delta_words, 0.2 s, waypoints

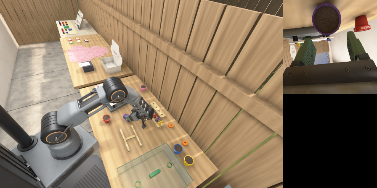R -33 810 651, -63 64 43, -56 -1 -83, 67. Base. Camera 1691, 4 67 74, 100 -6 0

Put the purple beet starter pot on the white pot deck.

R down 35 tipaway 0 B500500500
